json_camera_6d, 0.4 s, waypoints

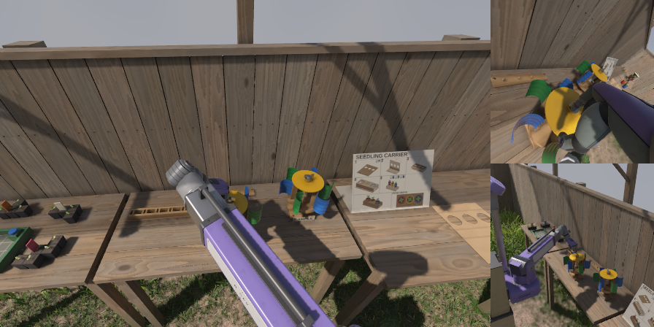R -105 138 802, -1 78 63, 82 -36 45, 26, tips 15 15 122, 14 77 123, 7 36 87, -9 32 78, -18 32 70. Base. Camera 875, 0 -78 -63
{"arm": {"position": [-0.105, 0.138, 0.802], "rotation": [-0.577, -0.514, 0.635, 0.817, -0.356, 0.453], "gripper": 0.026, "thumb": [0.015, 0.015, 0.122], "index": [0.014, 0.077, 0.123], "middle": [0.007, 0.036, 0.087], "ring": [-0.009, 0.032, 0.078], "little": [-0.018, 0.032, 0.070]}, "base": [0.000, 0.000, 0.000]}

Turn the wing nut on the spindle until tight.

{"arm": {"position": [-0.083, 0.127, 0.817], "rotation": [-0.579, -0.515, 0.632, 0.816, -0.357, 0.455], "gripper": 0.026, "thumb": [0.015, 0.015, 0.122], "index": [0.016, 0.078, 0.123], "middle": [0.006, 0.036, 0.086], "ring": [-0.009, 0.031, 0.078], "little": [-0.018, 0.032, 0.070]}, "base": [0.000, 0.000, 0.000]}
